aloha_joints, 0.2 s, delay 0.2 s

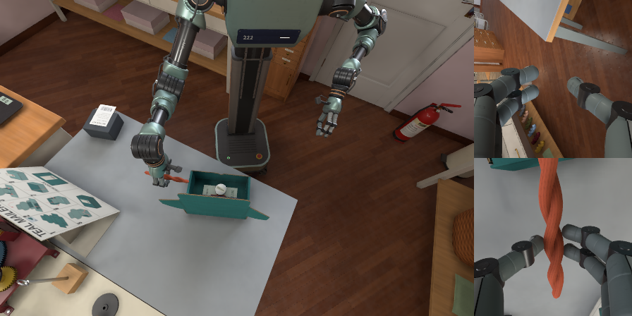R joints 28 25 82 23 -110 13, 538 -408 125, 0 -1 -100, 96 -29 0, 18, tips 0 -17 144, 12 17 145, -12 18 146. L joints -41 55 140 18 -34 41, 396 239 167, 72 -34 -60, -64 0 -77, 30, tips 0 24 146, 12 -23 147, -12 -23 147. Torso joints 771. Base. Camera 855 -214 914, -43 10 -90, 9 99 7
[-0.723, 0.962, 2.439, 0.319, -0.586, 0.716, 0.24, 0.000, 0.024, 0.146, 0.012, -0.023, 0.147, -0.012, -0.023, 0.147, 0.486, 0.439, 1.424, 0.405, -1.921, 0.230, 0.14, 0.000, -0.017, 0.144, 0.012, 0.017, 0.145, -0.012, 0.018, 0.146, 0.771, 0.000, 0.000, 0.000]

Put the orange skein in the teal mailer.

[-0.724, 0.964, 2.439, 0.318, -0.584, 0.719, 0.24, 0.000, 0.024, 0.146, 0.012, -0.023, 0.147, -0.012, -0.023, 0.147, 0.533, 0.169, 1.441, 0.145, -1.940, 0.197, 0.02, 0.000, -0.009, 0.141, 0.012, 0.011, 0.144, -0.012, 0.012, 0.144, 0.771, 0.000, 0.000, 0.000]
